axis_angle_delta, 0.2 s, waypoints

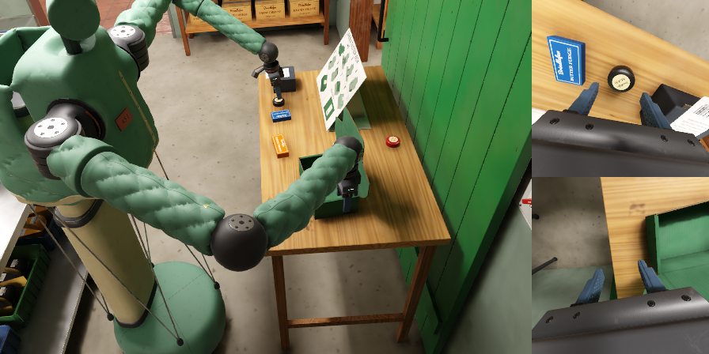R 796 -33 191, 0 0 -100, -29 96 0, 60. L 496 738 71, 14 4 -99, -29 96 -1, 73. Base. Camera 749 -1006 1263, -14 70 -70, 99 13 -7

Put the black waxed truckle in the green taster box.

right position: 0.0 -0.1 0.0; rotation: 0.84 -0.54 -0.10 0.3
left position: 0.0 -0.1 0.0; rotation: 0.71 -0.70 0.04 0.9
base: 0.0 0.0 0.0
